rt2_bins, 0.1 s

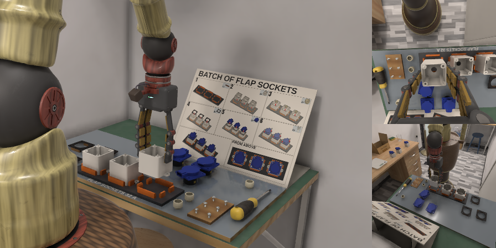R 534 149 128, 0 0 -100, 0 100 0, 65. Camera -309 -507 559, 79 53 -31, 57 -82 5

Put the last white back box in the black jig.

0 128 127 122 128 128 128 144
